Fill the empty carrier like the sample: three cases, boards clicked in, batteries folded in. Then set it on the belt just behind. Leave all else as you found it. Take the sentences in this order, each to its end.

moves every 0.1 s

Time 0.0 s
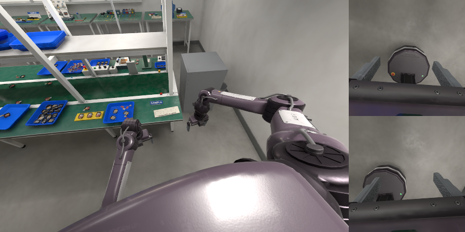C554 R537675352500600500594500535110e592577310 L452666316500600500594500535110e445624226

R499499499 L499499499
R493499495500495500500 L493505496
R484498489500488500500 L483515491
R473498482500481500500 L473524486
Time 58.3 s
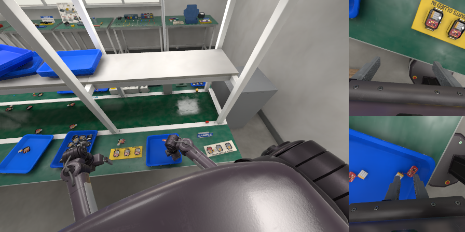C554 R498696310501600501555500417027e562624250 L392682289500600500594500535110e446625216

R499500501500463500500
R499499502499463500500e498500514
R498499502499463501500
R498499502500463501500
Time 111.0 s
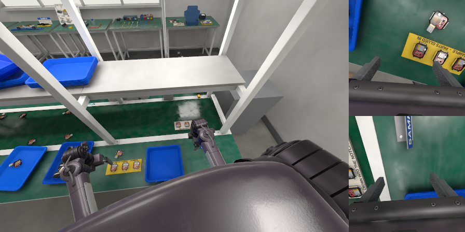C554 R532683329500600500510500400096e554624241 L392682289500600500594500535110e445625216

hold
hold
hold
hold
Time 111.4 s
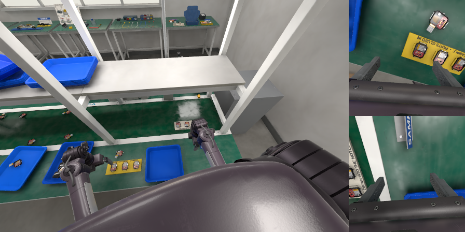C554 R532683329500600500510500400096e554624241 L392682289500600500594500535110e445625216

hold
hold
hold
hold
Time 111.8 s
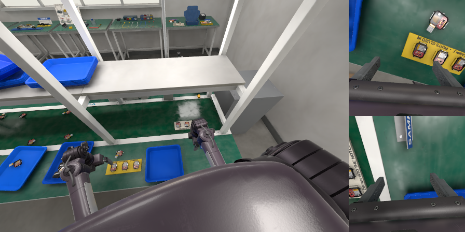C554 R532683329500600500510500400096e554624241 L392682289500600500594500535110e445625216

done
